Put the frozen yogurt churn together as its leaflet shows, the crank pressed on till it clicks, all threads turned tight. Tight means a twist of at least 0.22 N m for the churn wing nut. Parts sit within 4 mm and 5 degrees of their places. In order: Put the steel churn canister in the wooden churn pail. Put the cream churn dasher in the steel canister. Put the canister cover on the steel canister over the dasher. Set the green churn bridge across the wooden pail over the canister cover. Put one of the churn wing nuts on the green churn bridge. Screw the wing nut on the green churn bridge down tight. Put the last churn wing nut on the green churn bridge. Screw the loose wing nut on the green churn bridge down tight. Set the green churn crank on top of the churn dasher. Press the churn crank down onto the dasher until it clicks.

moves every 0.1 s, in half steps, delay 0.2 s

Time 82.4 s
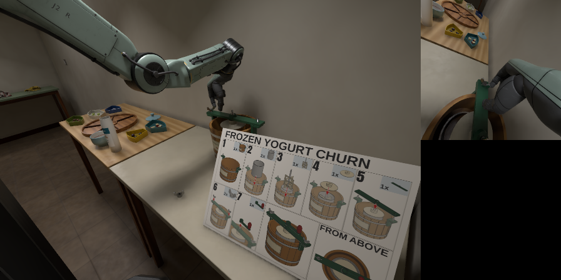C528 R501570467500600500458500591023t519529649i519589651m508553590r487548580e455517384

R460502481500506500500i500493499
R455502501497504501500i500494499
R459502519497504501500
R469502531500504500500
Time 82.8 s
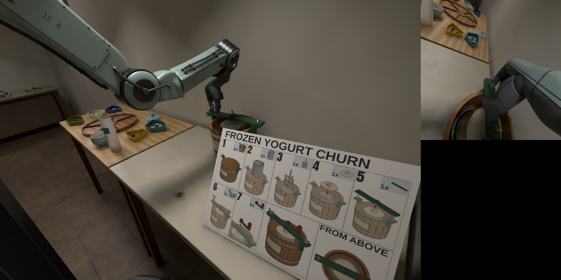C528 R496571460501600501463500593021t519529649i520584650m508553589r487548580e448525377

R488502538500506500500
R506500543500506500500i499503500
R524500534500506500500i499504501
R535500521500506500500i499505501
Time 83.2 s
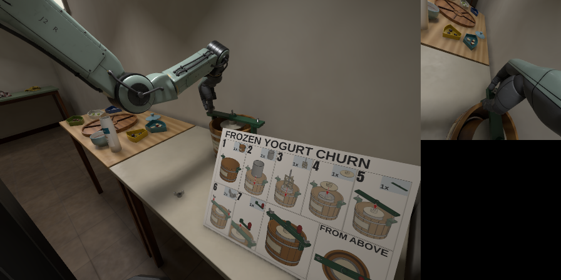C528 R490571466501600500467500594018t519529649i520579649m508553589r487548580e445526379

R539500504502506501500i499505501
R539500487502506501500i499504500
R531500469500506500500i499502500
R517498459501506498500
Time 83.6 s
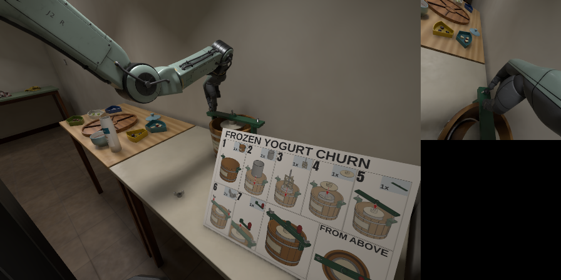C528 R496571471500600500471500596020t519529649i520584650m508553590r487548580e449521383

R497500456501506498500i499497500
R478502462500506500500i500495500
R464502476500506500500
R457502490498506499500i500494499
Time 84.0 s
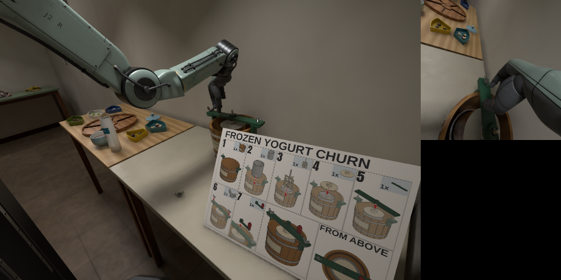C528 R499571462501600501476500597023t519529649i519589651m508553590r487548580e447527376

R459502508497506501500i500495499
R463502525499504502500i500497499
R478502537500504500500
R495502543500506500500i499502500
